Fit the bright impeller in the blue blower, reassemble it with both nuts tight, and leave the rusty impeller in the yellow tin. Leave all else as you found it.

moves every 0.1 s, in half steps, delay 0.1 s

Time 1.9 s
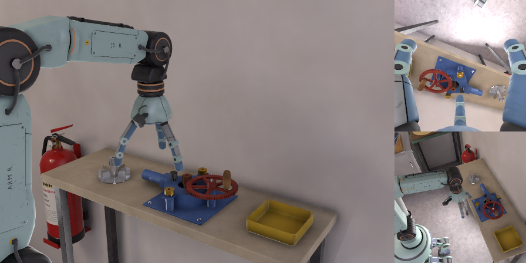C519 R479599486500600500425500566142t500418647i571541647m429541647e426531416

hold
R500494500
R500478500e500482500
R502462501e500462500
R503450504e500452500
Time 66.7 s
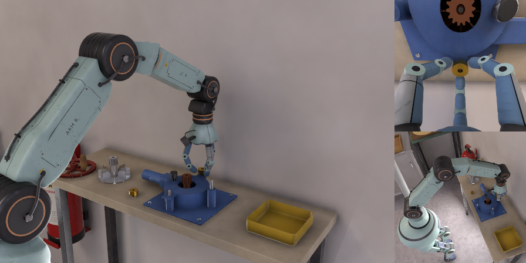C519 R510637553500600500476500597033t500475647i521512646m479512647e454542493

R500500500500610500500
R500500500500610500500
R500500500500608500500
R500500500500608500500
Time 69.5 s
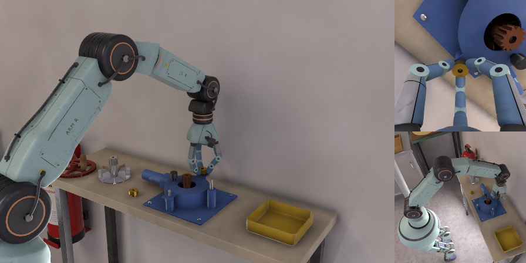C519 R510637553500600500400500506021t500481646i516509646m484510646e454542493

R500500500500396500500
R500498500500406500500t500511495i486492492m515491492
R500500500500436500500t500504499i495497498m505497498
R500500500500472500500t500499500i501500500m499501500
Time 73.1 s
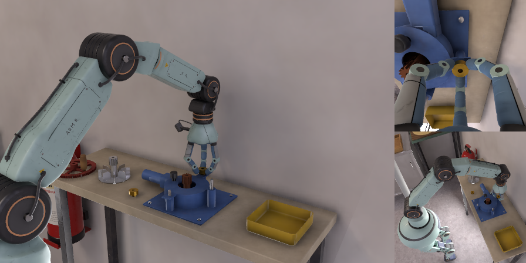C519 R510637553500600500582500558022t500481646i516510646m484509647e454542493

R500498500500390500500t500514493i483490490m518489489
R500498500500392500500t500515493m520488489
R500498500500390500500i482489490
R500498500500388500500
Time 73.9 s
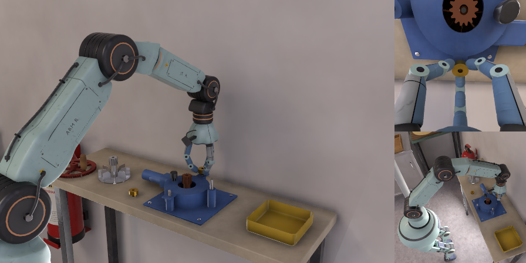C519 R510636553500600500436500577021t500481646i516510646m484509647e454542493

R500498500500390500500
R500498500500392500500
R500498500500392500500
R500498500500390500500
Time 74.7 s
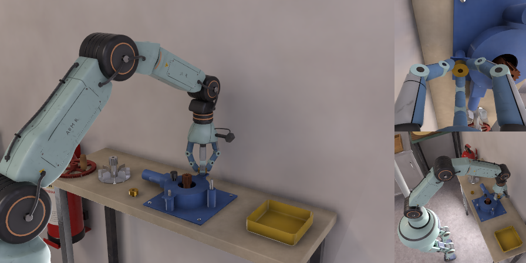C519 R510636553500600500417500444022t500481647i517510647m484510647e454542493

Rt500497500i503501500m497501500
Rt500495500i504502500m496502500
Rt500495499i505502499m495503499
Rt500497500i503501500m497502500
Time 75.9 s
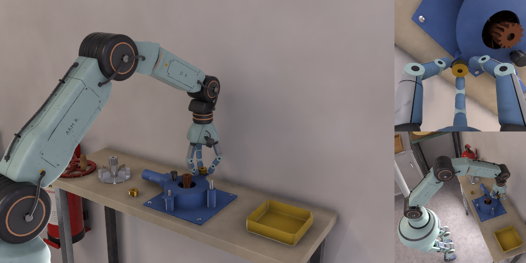C519 R510636553500600501413500549034t500475647i522512647m478513647e454542493

R500500500500608500500
R500500500500610500500
R500500500500610500500
R500500500500608500500
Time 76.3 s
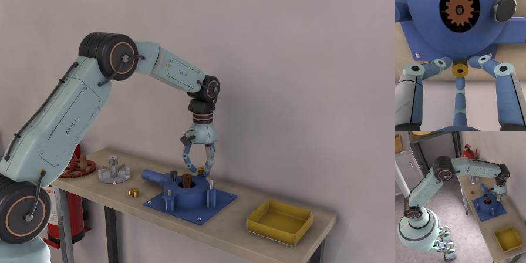C519 R510636553500600500477500597034t500475647i522512647m478513647e454542493

R500500500500610500500
R500500500500608500500
R500500500500610500500
R500500500500610500500
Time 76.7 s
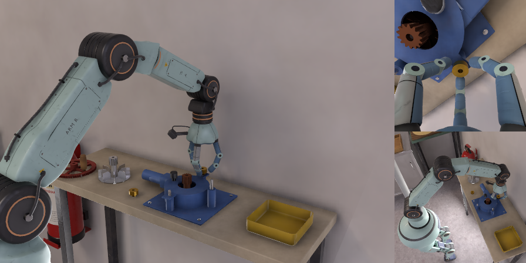C519 R510636553500600500556500583034t500475647i522512647m478513647e454542493

R500500500500608500500t500505500i496498500m505497500
R500500500500608500500
R500500500500600500500t500505500i495498500m505497500
R500500500500564500500t500505500i495498500m505497500
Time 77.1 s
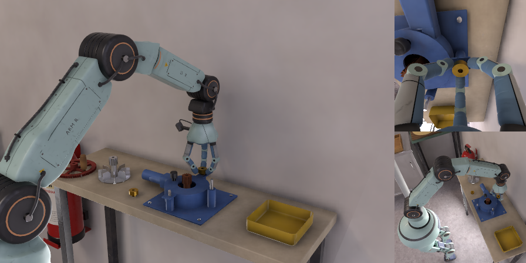C519 R510636553500600500598500519026t500479647i519511647m482511647e454542493

Rt500501500i495497500m501499499
R500500500500504500500t500504498i496497498m505496497
Rt500509495i488494493m513492493
Rt500512495i486493492m515490492
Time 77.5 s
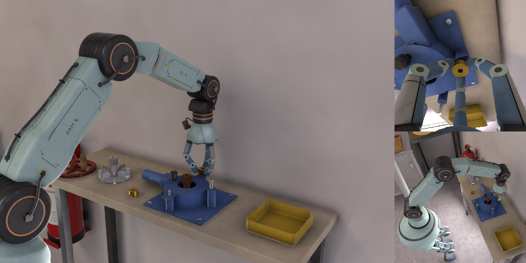C519 R510636553500600500600500508023t500481647i517509647m483510647e454542493

R500500500500492500500t500511495
R500498500500454500500
R500498500500414500500
R500498500500394500500
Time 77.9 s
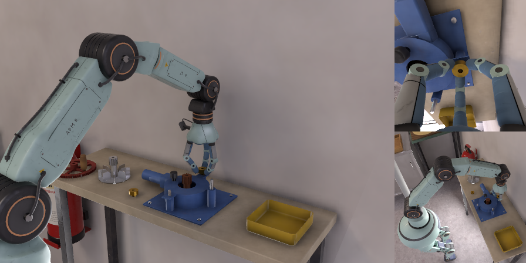C519 R510636553500600500592500540022t500481646i516510646m483509647e454542493

R500498500500390500500t500512494i486491492m516491491
R500498500500390500500t500513494i484490491m518490490
R500498500500390500500t500515493i482489490m520489489
R500498500500390500500
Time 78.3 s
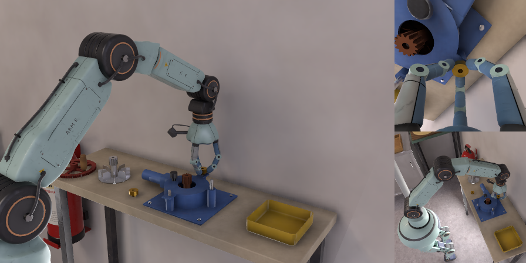C519 R510636553500600500533500594021t500481646i516510646m484509647e454542493

R500498500499390502500
R500498500499392502500
R500498500500392500500
R500498500500392500500
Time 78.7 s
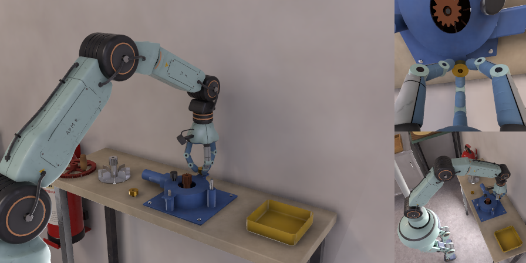C519 R510636553500600500454500589021t500481646i516509646m484509647e454542493

R500498500500390500500
R500498500500390500500
R500498500500388500500
R500498500500390500500
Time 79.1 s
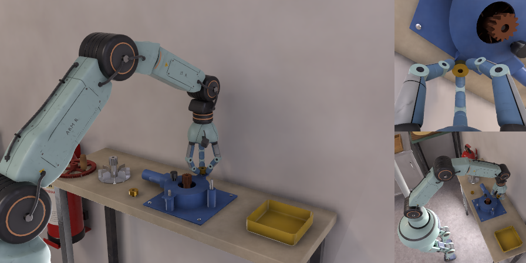C519 R510636553500600500403500526021t500481646i516509646m484509647e454542493

R500498500500392500500
R500498500500394500500
R500498500500404500500t500511495i486492492m515491492
R500498500500438500500t500504499i495497498m505497498
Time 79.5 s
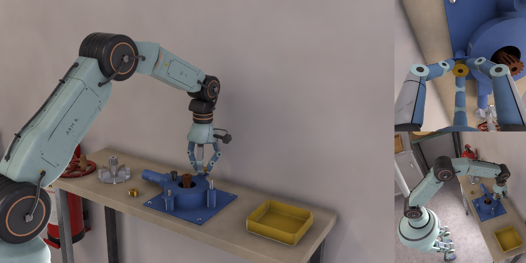C519 R510636553500600500413500451021t500481646i517509646m484510647e454542493

R500498500500470500500t500499500i501500500m499500500
Rt500497500i503501500m497502500
Rt500495500i504502500m496502500
hold
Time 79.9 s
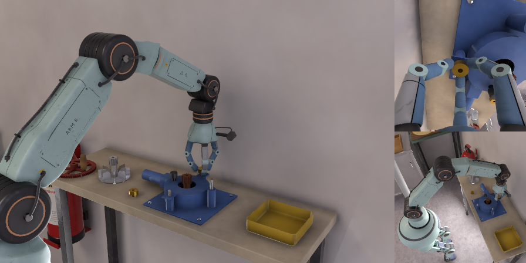C519 R510636553500600500420500440028t500478647i519511647m481511647e454542493

Rt500498500m498502500
R498502499500508500500
R498502499500546500500t500499500
R500500500500586500500
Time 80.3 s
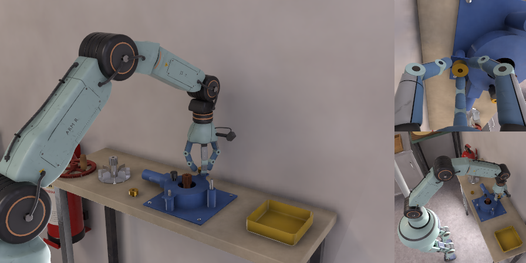C519 R509636553500600500412500453033t500476647i521512647m479513647e454542493

R502498501500604500500
R500500500500610500500
R500500500500610500500
R500500500500610500500
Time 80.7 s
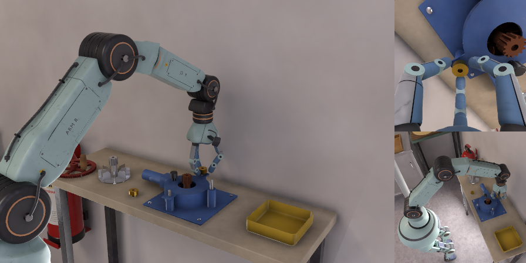C519 R510636553500600500405500531033t500475647i521512647m479513647e454542493

R500500500500608500500
R500500500500608500500
R500500500500610500500
R500500500500610500500
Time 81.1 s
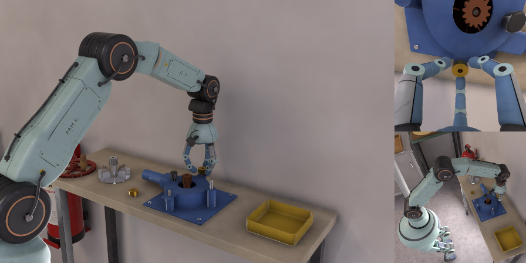C519 R510636553500600500457500590033t500475647i521512647m479513647e454542493

R500500500500608500500
R500500500500608500500
R500500500500610500500
R500500500500610500500
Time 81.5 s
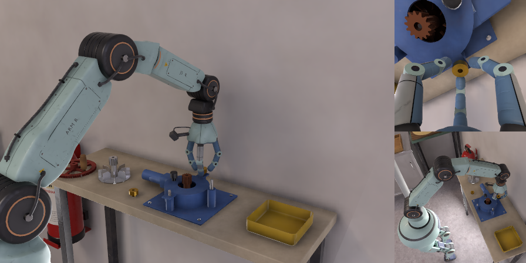C519 R510636553500600500537500593033t500475647i521512647m479513647e454542493

R500500500500608500500
R500500500500608500500t500505500i495497500m505496500
R500500500500610500500
R500500500500604500500t500505500i495497500m505497500
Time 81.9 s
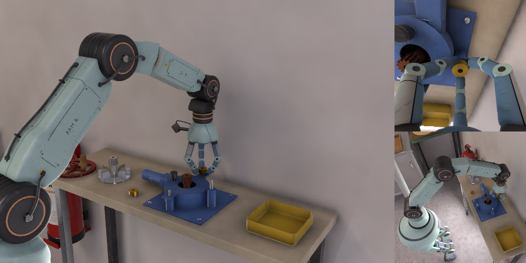C519 R510636553500600500593500536026t500479647i518510647m482511647e454542493

R500500500500564500500t500505500m501499500
Rt500504498i494498497m506496497
Rt500509496i487494494m513491493
Rt500514493i480490489m519488488
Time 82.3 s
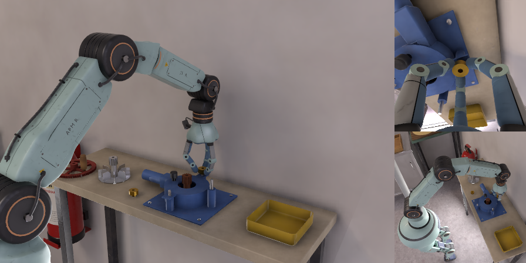C519 R510636553500600500600500508023t500481647i517509647m483510647e454542493

R500500500500492500500t500514493i480490488m520488488
R500500500500454500500
R500498500500414500500i481490489
R501498498500396500500
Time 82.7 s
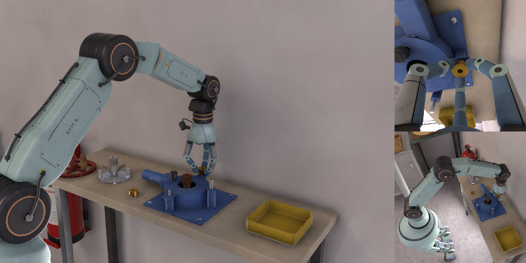C519 R510636553500600500592500540021t500481646i516509646m483509646e454542493

R501498498500390500500
R500498500500390500500
R500498500500390500500
R500498500500390500500
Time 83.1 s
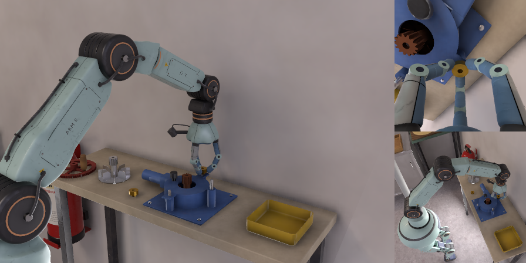C519 R510636553500600500533500594021t500481646i516509646m483509646e454542493

R500498500500390500500
R500498500500390500500
R500498500500392500500
R500498500500390500500
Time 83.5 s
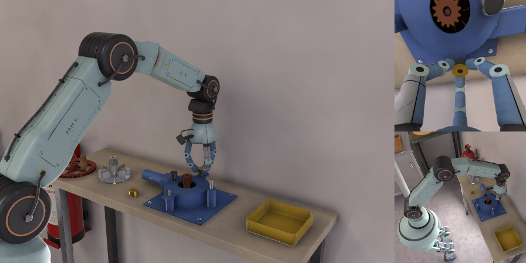C519 R510636553500600500454500589021t500481646i516509646m483509646e454542493

R500498500500390500500
R500498500500390500500
R500498500500390500500
R500498500500390500500
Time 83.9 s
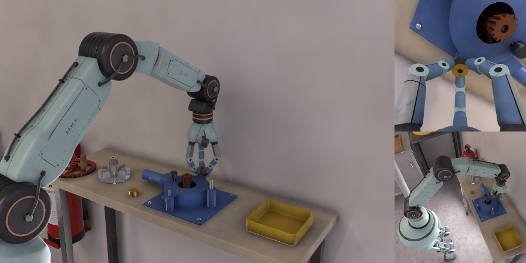C519 R510636553500600501403500526021t500481646i516509646m483509646e454542493

R500498500500392500500
R500498500500394500500
R500498500500404500500t500511495i486492492m515492492
R500498500500438500500t500504499i495497498m505497498
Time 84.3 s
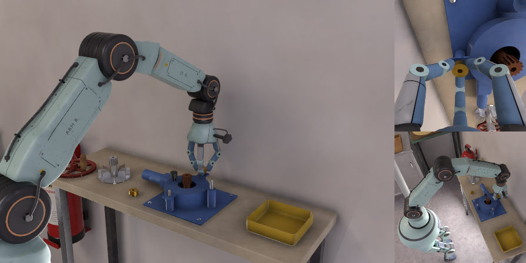C519 R510636553500600500413500451021t500481646i516509646m483509647e454542493

R500498500500472500500t500499500i501500500m499500500
Rt500497500i502501500m497501500
Rt500495500i503502500m497502500
hold
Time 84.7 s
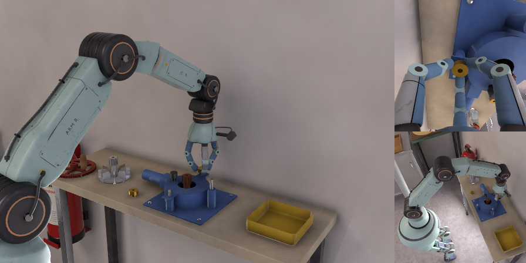C519 R510636553500600500420500440028t500478647i519510647m480511647e454542493

Rt500498500i502501500m498502500
R500502500500506500500i502501500
R500502500498544499500
R500500500498586499500t500499500i501501500
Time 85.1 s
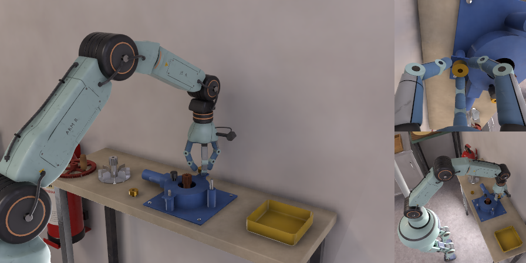C519 R510636553500600500412500452032t500476647i521512647m479512647e454542493

R500500500500606500500
R500500500500610500500
R500500500500610500500
R500500500500610500500
